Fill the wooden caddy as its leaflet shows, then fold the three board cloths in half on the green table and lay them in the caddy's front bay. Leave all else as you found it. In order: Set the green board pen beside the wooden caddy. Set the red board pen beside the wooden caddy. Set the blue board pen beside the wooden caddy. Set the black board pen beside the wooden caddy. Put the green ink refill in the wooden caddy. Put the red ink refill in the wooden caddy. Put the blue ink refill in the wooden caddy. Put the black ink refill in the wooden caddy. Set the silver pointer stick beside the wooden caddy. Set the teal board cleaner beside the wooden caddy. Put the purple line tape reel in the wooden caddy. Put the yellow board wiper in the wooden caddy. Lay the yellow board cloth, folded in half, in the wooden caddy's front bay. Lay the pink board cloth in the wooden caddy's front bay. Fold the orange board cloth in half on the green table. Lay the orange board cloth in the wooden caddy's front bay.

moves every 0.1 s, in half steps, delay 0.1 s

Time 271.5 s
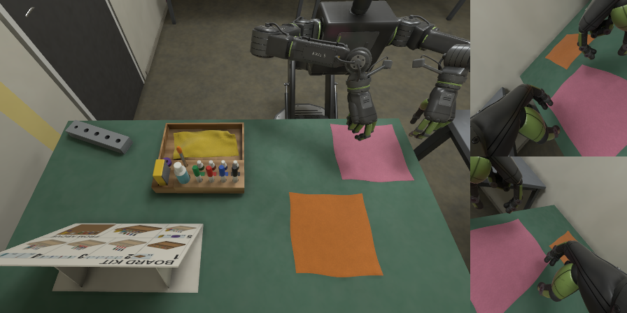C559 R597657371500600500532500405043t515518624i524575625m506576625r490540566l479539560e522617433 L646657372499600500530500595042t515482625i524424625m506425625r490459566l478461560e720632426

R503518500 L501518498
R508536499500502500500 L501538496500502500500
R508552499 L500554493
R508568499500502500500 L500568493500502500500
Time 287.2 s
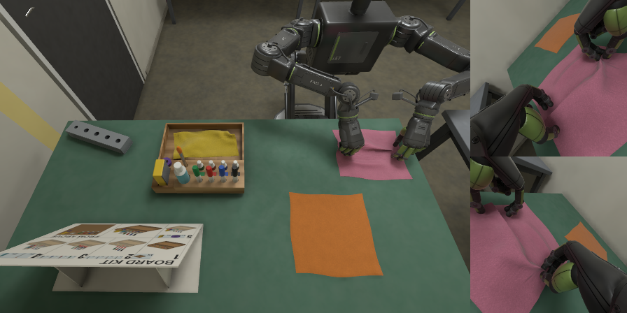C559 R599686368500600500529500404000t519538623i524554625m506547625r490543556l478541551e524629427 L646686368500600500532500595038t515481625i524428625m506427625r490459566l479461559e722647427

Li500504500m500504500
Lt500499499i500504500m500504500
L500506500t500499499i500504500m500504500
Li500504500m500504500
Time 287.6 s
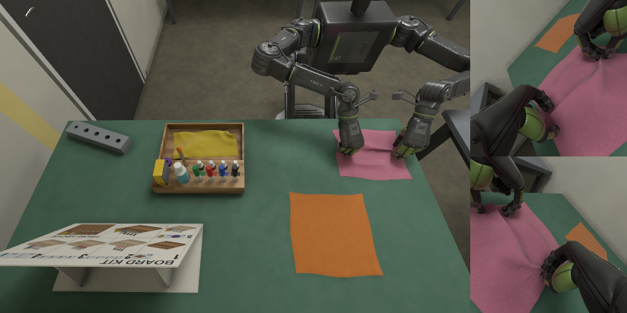C559 R599686368500600500529500404000t519538623i524554625m506547625r490543556l478541551e524629427 L646686368500600500532500595033t515481624i524434625m506433625r490459566l479461559e722647427

Lt500499500i500504500m500504500
Li500505500m500505500
Li500505500m500505500
Li500505500m500505500
Li500506500m500505500
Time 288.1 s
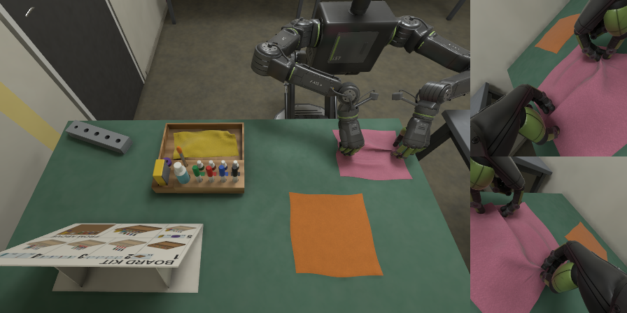C559 R599686368500600500529500404000t519538623i524554625m506547625r490543556l478541551e524629427 L646686368500600499532500595030t515482624i524438626m506436625r490459566l479461559e722647427

Li500506500m500506500
Li500506500m500501500
Li500506500m500500499
Li500506499
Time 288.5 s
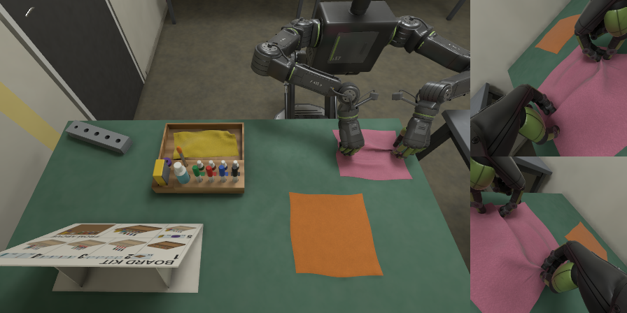C559 R599686368500600500529500404000t519538623i524554625m506547625r490543556l478541551e524629427 L646686368500600499532501595024t515481624i524445626m506438626r490459566l479461559e722647427

Li499507498
Lt501487498i498507497m500505498l500500499
Lt502477495i497509496m500510496r500500497l500500497
Lt503469491i497510495m499514494l501500497
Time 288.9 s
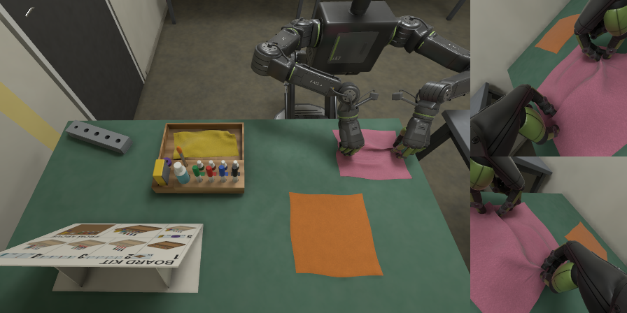C559 R599686368500600500529500404000t519538623i524554625m506547625r490543556l478541551e524629427 L646687368500600500532500595016t515478624i523454624m506441624r490459565l479461559e722647427

Lt503475492i497509496m499511496r500500497
Lt502479493i496510496r500500497l501499498
Li496511495m500506498l500500498
Lt502478492i496512495m500507498r500500497l500500498
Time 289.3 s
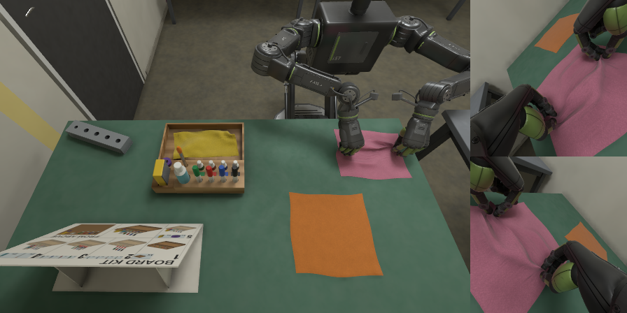C559 R599686368500600500529500404000t519538623i524554625m506547625r490543556l478541551e524629427 L646687368500600500532500595000t516466622i523454624m505450621r490460562l479461556e722648427

Lt502477491m500509497r500500497l500500498
Li497513494l500499498
Lt503476491r500499498l500499498
R499496502 L502498501m499509496r500499498
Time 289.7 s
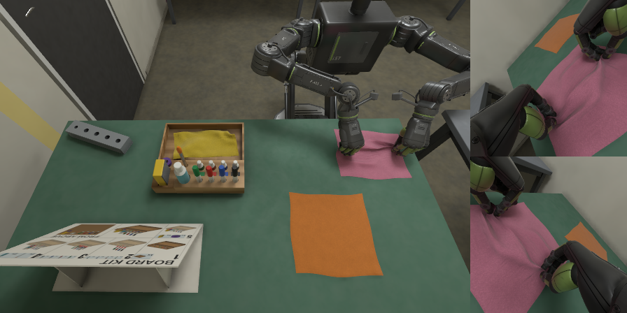C559 R599686368500600500529500404000t519538623i524554625m506547625r490543556l478541551e524629427 L646687368500600500532500595000t515466623i522454624m506451622r490460559l479460553e722647427

R500488500 L500490500t502475490l500499499
R500476497 L500478497t502475490m499509495r499499499l500499499
R498466496 L499466494
R498462496 L500458490i494511494r500499499
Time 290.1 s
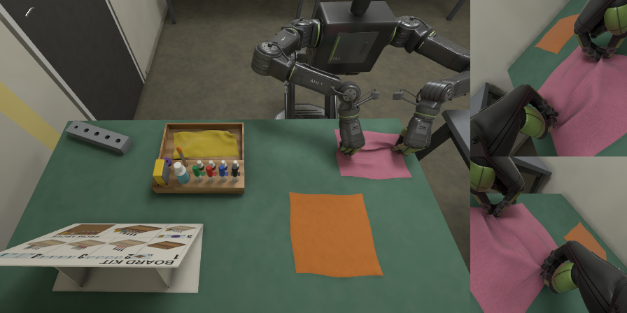C559 R599683368500600500529500404000t519538623i524554625m506547625r490543556l478541551e524628427 L646685368500600500532500595000t516466623i524455624m505454622r490459557l478459551e722646426

R499462494 L500458490m501506497r500499499
R499468494 L500466490
R499474494 L500474493i493512494m500507496
R500484497 L500484497t501476490r500499500
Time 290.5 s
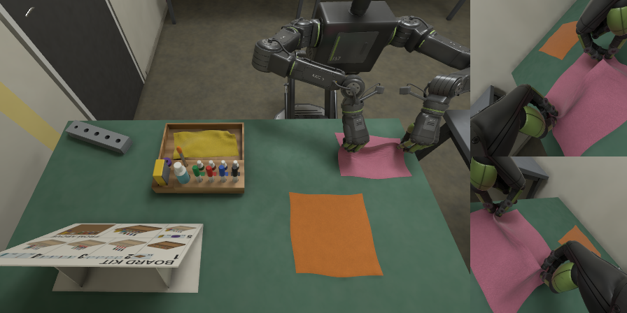C559 R599676366500600500529500404000t519538623i524554625m506547625r490543556l478541551e524625427 L646676365500600500532500595000t517464623i526453624m507454622r490458556l478459551e720642425

R500492500 L500492500m498508496
hold
hold
R500498503
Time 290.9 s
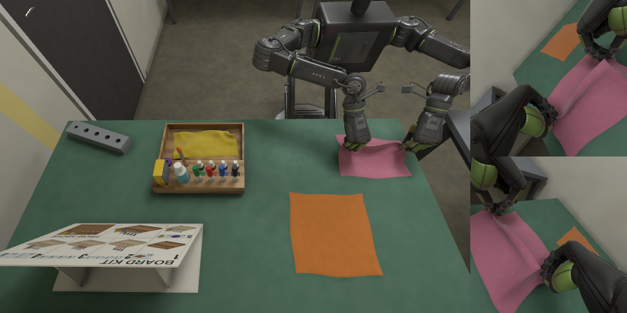C559 R599674366500600500529500404000t519538623i524554625m506547625r490543556l478541551e525625427 L646675364500600500532500595000t516464623i525453625m505454622r490457556l478459551e720642425

Lt502476490
hold
L499498502
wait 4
R500492497 L500490500
R499484494 L499482494
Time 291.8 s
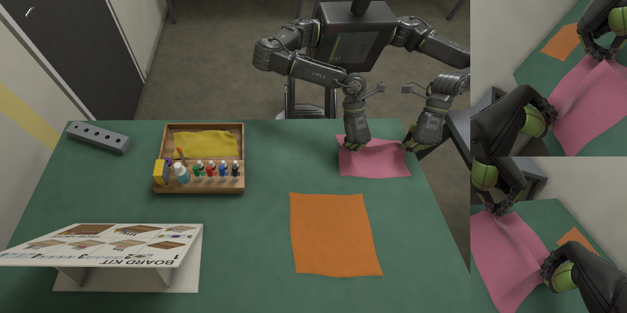C559 R599674365500600500529500404000t519538623i524554625m506547625r490543556l478541551e525624427 L646675364500600500532500595000t516464623i525453625m505455622r490457556l478459551e719642425

R499470487 L501470486
R500460480e514482498 L501460478
R499454477e517480497 L499454477
R499454477e515486496 L499454477
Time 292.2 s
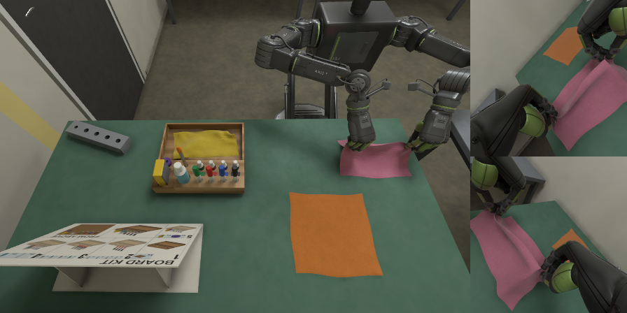C559 R599668362500600500529500404000t519538623i524554625m506547625r490543556l478541551e526622427 L646668360500600500532500595000t516464623i525453625m505455622r490457556l478459551e717639424

R498454479497500500500e515486496 L501456478497500500500
R498454479494500501500e514484498 L501454478494500501500
R498454479493500500500e514486498 L500454480493500500500
R500456480493500500500 L499454482493500500500
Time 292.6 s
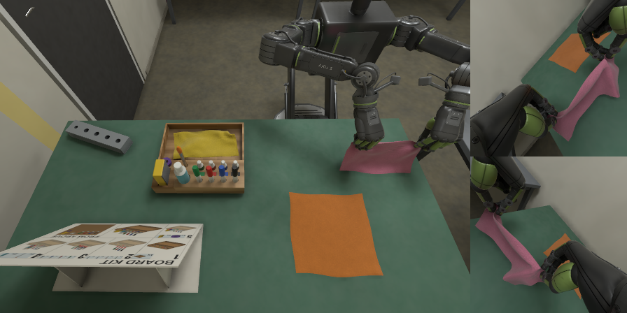C559 R599658357500600498529498404000t519538623i524554625m506547625r490543556l478541551e529619427 L646659355500600498532502595000t516464623i525453625m505455622r490457556l478459551e714635422

R499468487 L498466486
R500478493497500500500 L499478492497500500500
R500488497
L502496501
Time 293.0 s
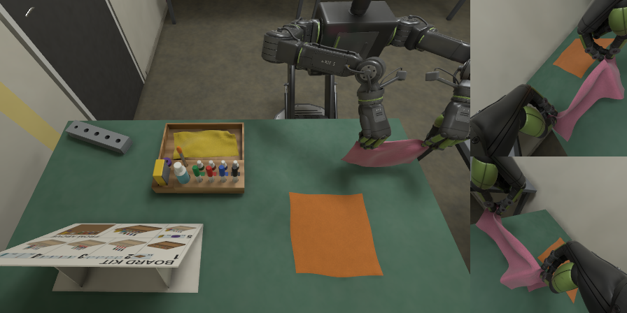C559 R599652353500600495529495405000t519538623i524554625m506547625r490543556l478541551e532617426 L646652352500600495532505595000t516464623i525453625m505455622r490457556l478459551e711632421

hold
hold
hold
hold
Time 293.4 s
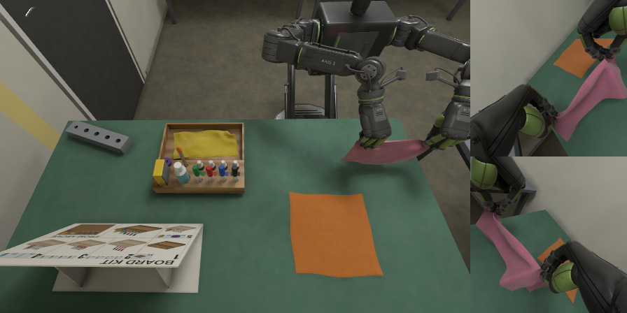C559 R598652353500600495529495405000t519538623i524554625m506547625r490543556l478541551e532617426 L646652352500600495532505595000t516464623i525453625m505455622r490457556l478459551e711631422

hold
hold
hold
hold
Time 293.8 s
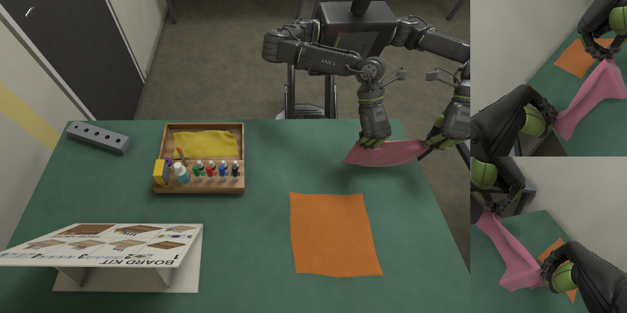C559 R598652353500600495529495405000t519538623i524554625m506547625r490543556l478541551e532617426 L646652352500600495532505595000t516464623i525453625m505455622r490457556l478459551e711632422

hold
hold
hold
hold
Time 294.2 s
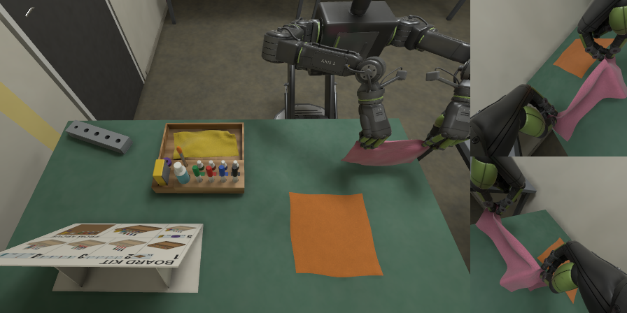C559 R598652353500600495529495405000t519538623i524554625m506547625r490543556l478541551e532617426 L646652352500600495532505595000t516464623i525453625m505455622r490457556l478459551e711632422

hold
hold
hold
hold
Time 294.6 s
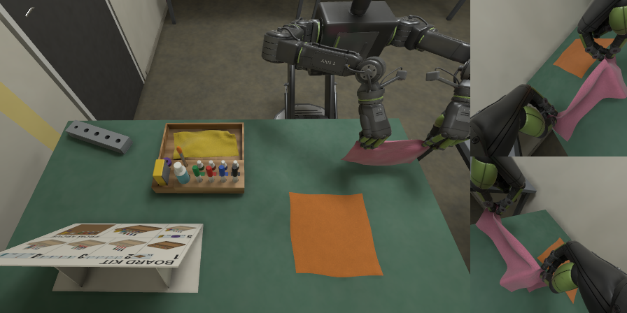C559 R598652353500600495529495405000t519538623i524554625m506547625r490543556l478541551e532617426 L646652352500600495532505595000t516464623i525453625m505455622r490457556l478459551e711632422

hold
hold
hold
hold
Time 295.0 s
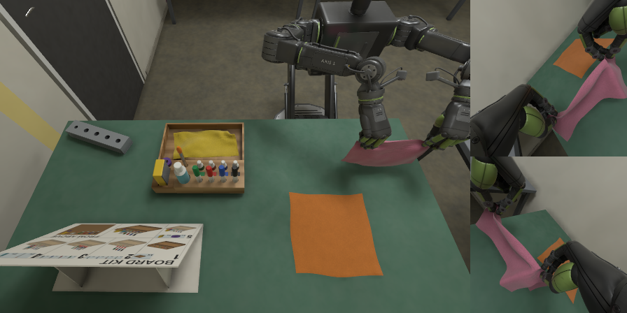C559 R598652353500600495529495405000t519538623i524554625m506547625r490543556l478541551e532617426 L646652352500600495532505595000t516464623i525453625m505455622r490457556l478459551e711632422

hold
hold
R500498500496500499500 L499498502497500500500
R500500500491502499500 L499498502493500500500
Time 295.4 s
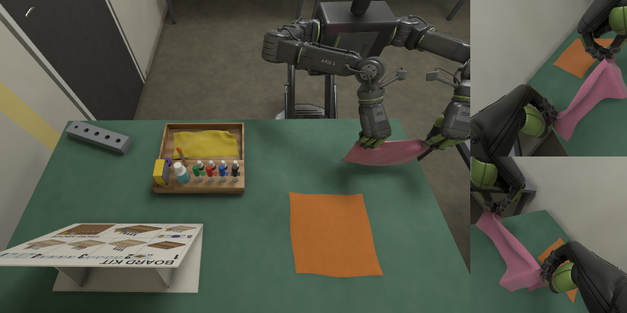C559 R599652353500600494529495405000t519538623i524554625m506547625r490543556l478541551e532617426 L646652352500600494532505595000t516464623i525453625m505455622r490457556l478459551e711632422

R499500502483504500500 L502498501487502501500
R499500502477506501500 L502500501483502500500
R500502500476506500500 L502500501480502500500
R500504500474506498500 L500500500478502499500
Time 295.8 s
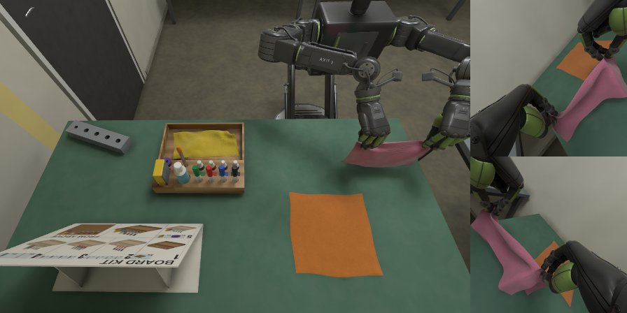C559 R598652353500598481526481405000t519538623i524554625m506547625r490543556l478541551e529617428 L646653351500599484533515593000t516464623i525453625m505455622r490457556l478459551e714633423

R500502500474506498500 L501500498478502499500
R500502500474506498500e488504506 L500500500480502500500
R500504500473504500500 L500498500479502502500
R499502502473504500500 L500498500480502500500
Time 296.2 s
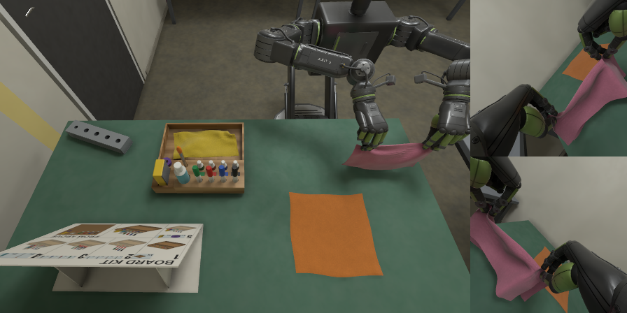C559 R599653351500591459522460411000t519538623i524554625m506547625r490543556l478541551e525618429 L646653350499594466535532588000t516464623i525453625m505455622r490457556l478459551e719636425

R499502502481504499500 L502500501486500499500
R500500500488502499500 L499500502492500501500
hold
hold
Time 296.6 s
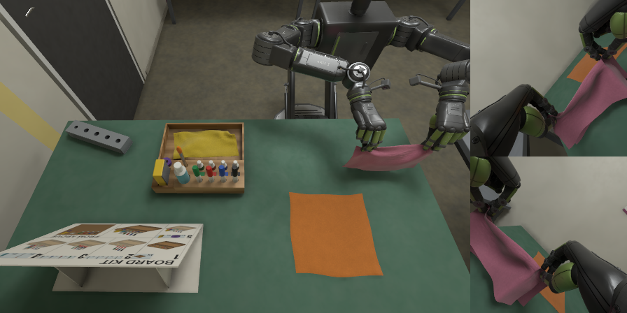C559 R599653351500587450520451415000t519538623i524554625m506547625r490543556l478541551e524621429 L646653350499591459535538585000t516464623i525453625m505455622r490457556l478459551e720638426

L502498501498500499500
hold
L500498503
hold
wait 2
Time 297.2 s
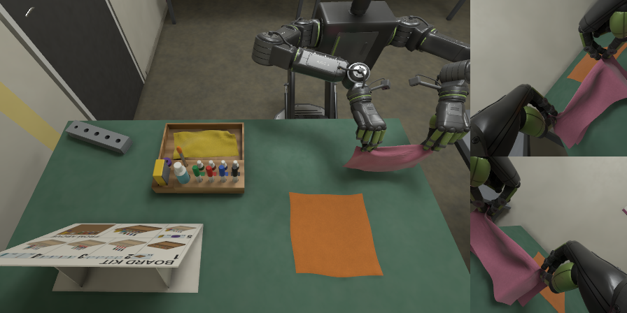C559 R599653351500587450520451415000t519538623i524554625m506547625r490543556l478541551e524621429 L646653350499591459535539585000t516464623i525453625m505455622r490457556l478459551e721638426

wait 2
R501502506 L499502504
R502510511 L501510508
R500520520500502500500 L501524516
R502526528 L501532523
R502526531e493504502 L502534528
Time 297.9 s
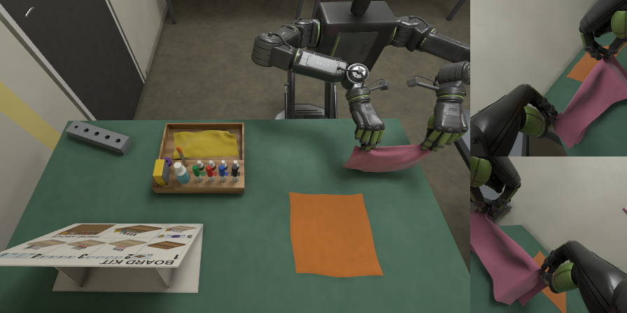C559 R599656353499587450519451415000t519538623i524554625m506547625r490543556l478541551e524622429 L646656351499591459535539585000t516464623i525453625m505455622r490457556l478459551e722639427

R504526535 L505530531
R505522538502500501500 L505526534503500500500
R506522539 L505524538
R506522539503500500500 L506522539
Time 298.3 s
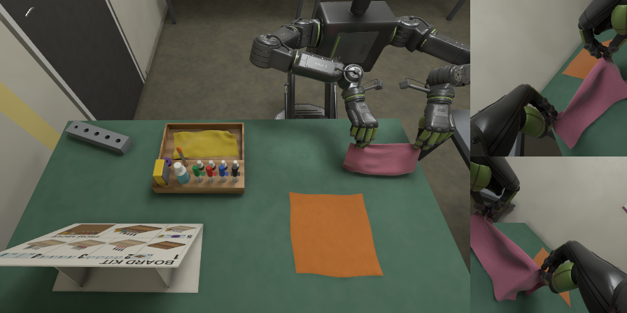C559 R600662360499587450519451415000t519538623i524554625m506547625r490543556l478541551e522623429 L647663358499591459535538585000t516464623i525453625m505455622r490457556l478459551e725643429

R505522538 L506522539503500500500
R504524535503500500500 L505524538
R504528532504498501500 L504526535
R502528531504498501500e497502500 L504528532503500500500
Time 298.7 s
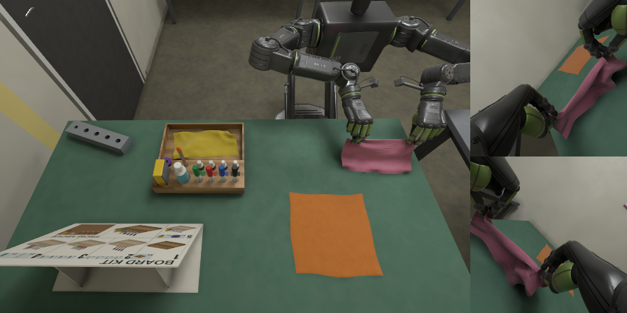C559 R601668369499588452519453414000t519538623i524554625m506547625r490543556l478541551e521626429 L648669367499592461535537586000t516464623i525453625m505455622r490457556l478459551e730646433

R504528532504498501500 L502528534
R505530531504498501500 L504528532
R502532528504498501500 L504532532
R501534526504498501500 L503532530
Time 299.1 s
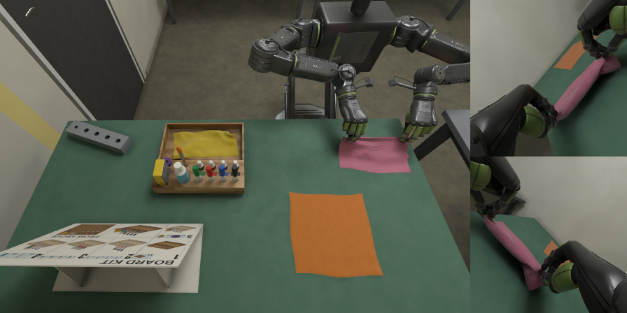C559 R602674375500589455521456413000t519538623i524554625m506547625r490543556l478541551e521627429 L649675373499592462535536586000t517464623i525453625m505455622r490457556l478459551e732648435

R501532523504498501500 L501532526
R503524517503498502500 L501524518
R502514511 L501516513
R500506507
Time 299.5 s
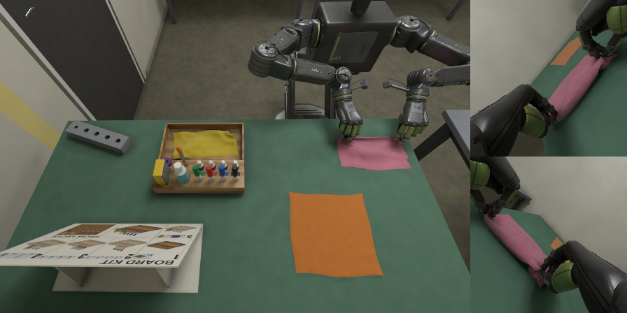C559 R602682379499590457523458412000t519538623i524554625m506547625r490543556l478541551e522631428 L649682378499592462535536586000t517464623i525453625m505455622r490457556l478459551e733652437

hold
hold
hold
R498490499504500501500 L498490499504500501500
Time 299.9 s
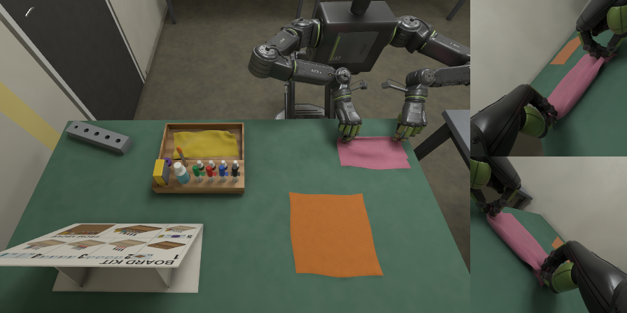C559 R602683380499590457523459412000t519538623i524554625m506547625r490543556l478541551e522631427 L649683379499592462536536586000t517464623i525453625m505455622r490457556l478459551e734652437

R498478496508500499500 L498480496507500500500
R497460490516500499500e495464514 L498462493513500499500
R494446488522498501500e497452518 L494446491517500500500
R495436489523498499500 L494438491518500499500
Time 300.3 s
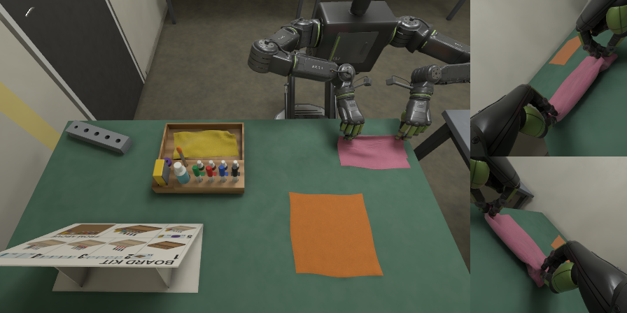C559 R601677379499594466523467409000t519538623i524554625m506547625r490543556l478541551e521627429 L649678378499595469535529589000t517464623i525453625m505455622r490457556l478459551e733649436

R494438491523498499500 L494440491518500499500
R496446492527498500500 L496446492523500499500
R496454492530500500500i497488495 L496452492527500500500
R498456493530500500500 L496454492530500500500
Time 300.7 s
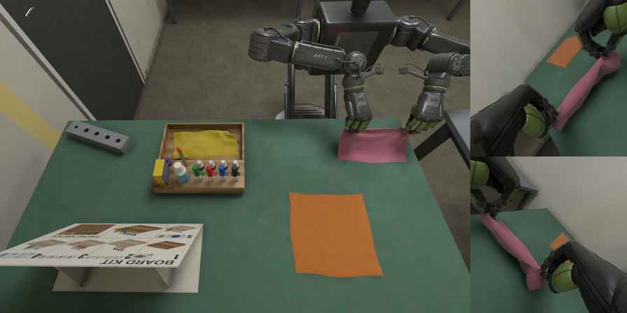C559 R600665377499599485525485404000t519538623i524554625m506547625r490543556l478541551e521619432 L648666376500599485535514592000t517464623i525452625m505455622r490457556l478459551e728640432

R496456495530500500500 L496456495530500500500
R496454495531500498500 L495454496530500500500
R496456495530500500500e526480494 L495454496527500500500
R497464498523500499500 L497464498520502500500e472474487
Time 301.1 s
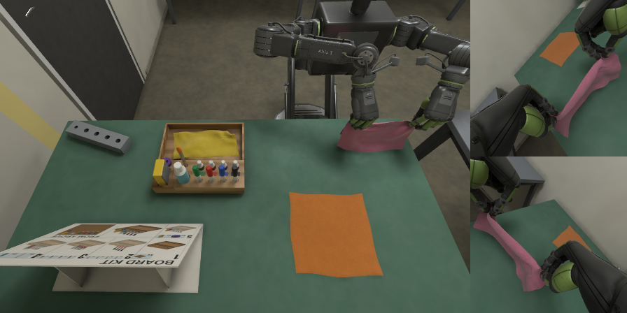C559 R600655376500600508524508403000t519540623i523554625m506546625r490543556l478541551e525615431 L647656375500600509535492593000t517464623i525452625m505455622r490457556l478459551e721634427

R497476500513500499500 L497478500513502499500e483482493
L499488502506500499500e491492496
Le496496499
hold
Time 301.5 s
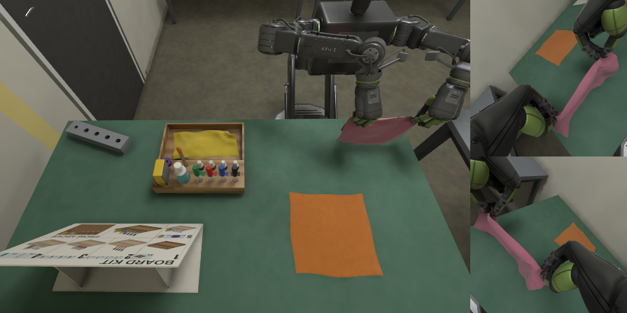C559 R599652376500599517525516405000t519540623i523554625m506546625r490543556l478541551e528613430 L647652375500599517536484592000t517464623i525452625m505455622r490457556l478459551e717629425

hold
hold
hold
hold
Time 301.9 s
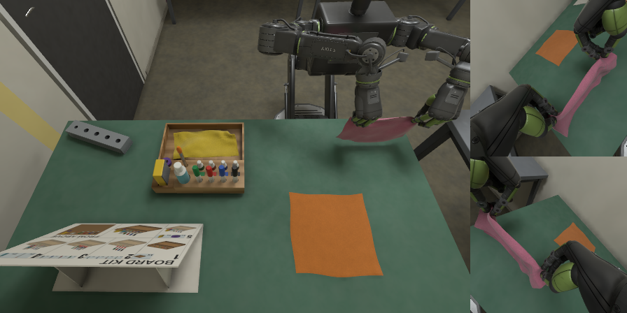C559 R599652376500599517525516404000t519540623i523554625m506546625r490543556l478541551e528613431 L647652375500599517536484592000t517464623i525452625m505455622r490457556l478459551e717629426

hold
hold
hold
hold
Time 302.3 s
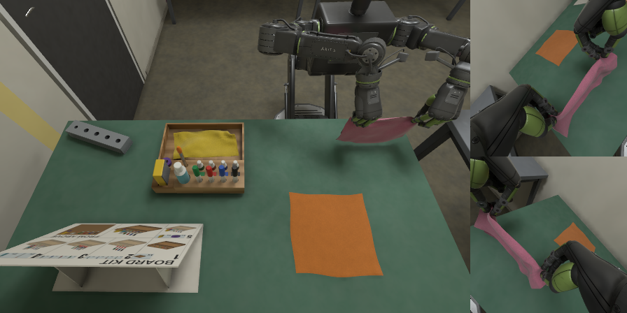C559 R599652376500599517525516404000t519540623i523554625m506546625r490543556l478541551e528613431 L647652375500599517536484592000t517464623i525452625m505455622r490457556l478459551e717629426

hold
hold
hold
hold
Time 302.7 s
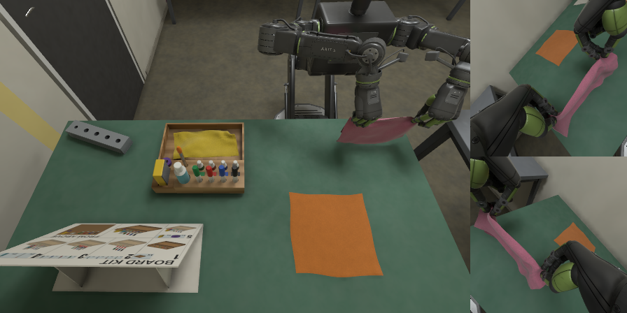C559 R599652376500599517525516404000t519540623i523554625m506546625r490543556l478541551e528613431 L647652375500599517536484592000t517464623i525452625m505455622r490457556l478459551e717629426

hold
hold
hold
hold
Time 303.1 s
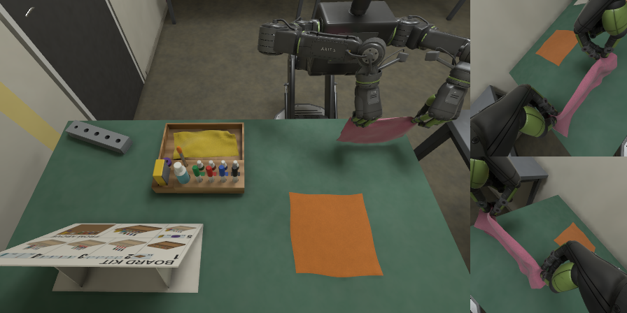C559 R599652376500599517525516404000t519540623i523554625m506546625r490543556l478541551e528613431 L647652375500599517536484592000t517464623i525452625m505455622r490457556l478459551e717629426

hold
hold
hold
hold
hold
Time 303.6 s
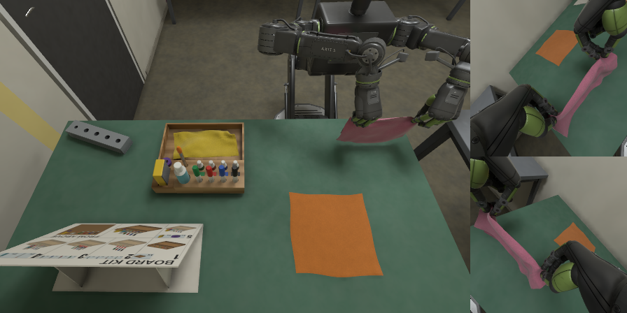C559 R599652376500599517525516404000t519540623i523554625m506546625r490543556l478541551e528613431 L647652375500599517536484592000t517464623i525452625m505455622r490457556l478459551e717629426

hold
hold
hold
hold
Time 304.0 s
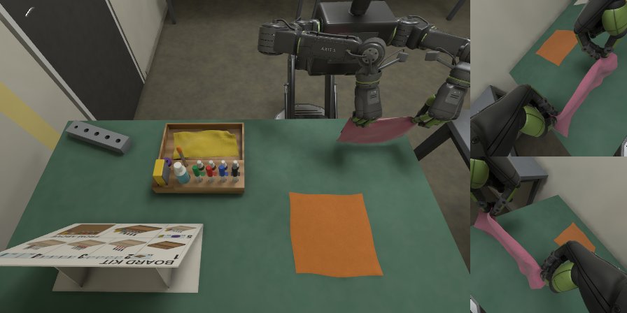C559 R599652376500599517525516404000t519540623i523554625m506546625r490543556l478541551e528613431 L647652375500599517536484592000t517464623i525452625m505455622r490457556l478459551e717629426

hold
R500502497503500500500 L500504497502500501500
R500510490 L500510490
R499522482503500500500 L499522482503500500500
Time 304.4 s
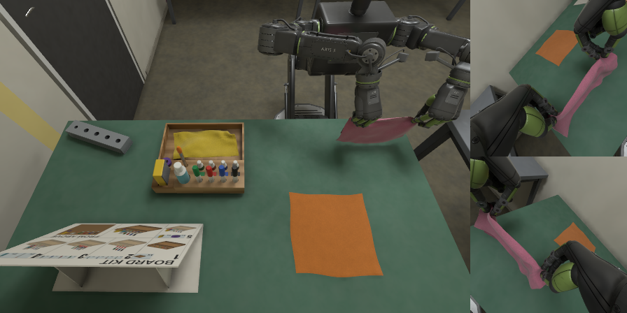C559 R599652376500598518525517405000t519540623i523554625m506546625r490543556l478541551e528613430 L647653375500598517536484592000t517464623i525452625m505455622r490457556l478459551e717630425

R499530474503500500500 L497530473504500498500
R498530469503500500500 L499532467504500498500
R499528464504500501500 L499528464504500501500
R498524462 L500524463
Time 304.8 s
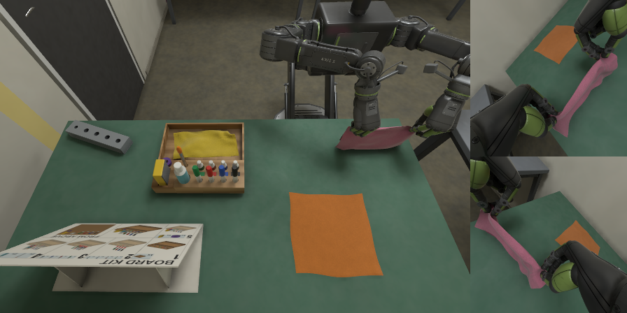C559 R599659369500598521525520405000t519540623i523554625m506546625r490543556l478541551e532618426 L647660368501598521536480591000t517464623i525452625m505455622r490457556l478459551e713633422

R499520460503500500500 L498520462503500500500
R499520460503500500500 L498518462503500500500
R498520462503500500500 L497520460503500500500
R498522462 L498524462
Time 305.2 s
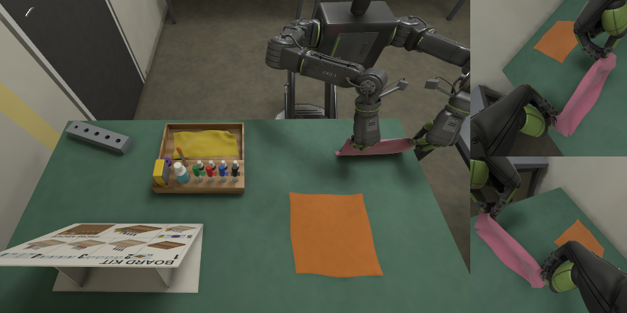C559 R599664360500597524525523406000t519540623i523554625m506546625r490543556l478541551e537622422 L646665359500597524536478591000t517464623i525452625m505455622r490457556l478459551e708635419

R499524464e525514483 L499526464500500500500
R499528467500500500500e523516485 L500528466502500501500
R499530467e526518484 L501530468
R500534470502500501500 L500534470
